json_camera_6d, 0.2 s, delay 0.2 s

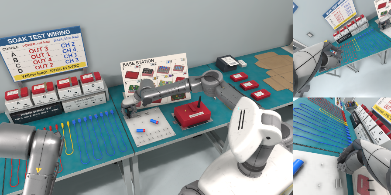R -104 108 1380, 2 76 65, -100 -3 7, 6, tips 17 38 133, 26 59 135, 6 60 135, -11 47 60. L -337 189 727, 2 76 64, 54 54 -65, 0, tips 27 -85 103, 30 -114 134, 6 -44 70, -11 -41 63. Base. Camera 998, -1 -76 -65
{"right": {"position": [-0.104, 0.108, 1.380], "rotation": [-0.072, 0.648, -0.758, -0.997, -0.032, 0.067], "gripper": 0.006, "thumb": [0.017, 0.038, 0.133], "index": [0.026, 0.059, 0.135], "middle": [0.006, 0.060, 0.135], "ring": [-0.011, 0.047, 0.060]}, "left": {"position": [-0.337, 0.189, 0.727], "rotation": [0.842, -0.358, 0.403, 0.539, 0.537, -0.649], "gripper": 0.000, "thumb": [0.027, -0.085, 0.103], "index": [0.030, -0.114, 0.134], "middle": [0.006, -0.044, 0.070], "ring": [-0.011, -0.041, 0.063]}, "base": [0.000, 0.000, 0.000]}

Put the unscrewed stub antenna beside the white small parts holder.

{"right": {"position": [-0.104, 0.112, 1.383], "rotation": [-0.072, 0.649, -0.758, -0.997, -0.033, 0.067], "gripper": 0.000, "thumb": [0.010, 0.051, 0.129], "index": [0.024, 0.054, 0.133], "middle": [0.007, 0.055, 0.133], "ring": [-0.011, 0.047, 0.060]}, "left": {"position": [-0.338, 0.189, 0.727], "rotation": [0.842, -0.359, 0.403, 0.539, 0.536, -0.650], "gripper": 0.000, "thumb": [0.027, -0.085, 0.103], "index": [0.031, -0.119, 0.132], "middle": [0.006, -0.043, 0.070], "ring": [-0.010, -0.040, 0.064]}, "base": [0.000, 0.000, 0.000]}
